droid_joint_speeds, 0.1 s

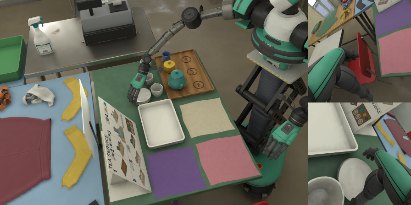R joints 71 52 -103 48 136 -28 -53, 586 -429 33, 2 1 -100, 93 36 3, 96, tips 15 -26 115, 21 120 115, 4 121 116, -13 122 112, -28 116 93. L joints 71 96 -82 132 55 -52 49, 400 331 214, 0 1 -100, -100 0 0, 96, tips 15 12 123, 21 -106 124, 4 -106 125, -13 -107 122, -28 -104 102. Torso joints 346. Base. Camera 1158 661 1282, -35 -58 -73, -81 58 -7

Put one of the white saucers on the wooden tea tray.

[-0.03, 0.00, 0.01, 0.00, 0.00, 0.02, -0.01, 0.00, 0.000, 0.000, 0.000, 0.000, 0.000, 0.000, 0.000, 0.000, 0.000, 0.000, 0.000, 0.000, 0.000, 0.000, 0.000, 0.00, 0.00, 0.00, 0.00, 0.00, 0.00, 0.00, 0.00, 0.000, 0.000, 0.000, 0.000, 0.000, 0.000, 0.000, 0.000, 0.000, 0.000, 0.000, 0.000, 0.000, 0.000, 0.000, 0.000, 0.000, 0.000, 0.00]
